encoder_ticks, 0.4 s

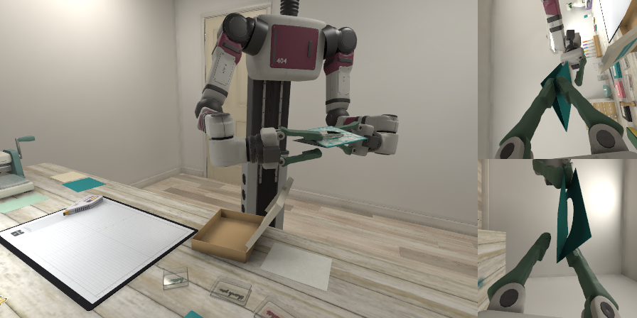R joints 13 22 79 117 -73 11, 469 -121 1020, 30 95 10, 15 -15 98, 25. L joints 6 -2 93 97 -80 6, 396 -18 1029, 12 -98 18, 4 -17 -98, 0. Torso joints 889. Camera 938 -440 1128, -93 27 -26, 28 96 2
2200,2294,2944,3377,1221,2175,25,2113,2029,3101,3157,1134,2111,0,889

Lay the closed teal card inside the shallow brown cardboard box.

2285,2278,2777,3438,1147,2005,15,2116,2030,3096,3160,1133,2107,0,889
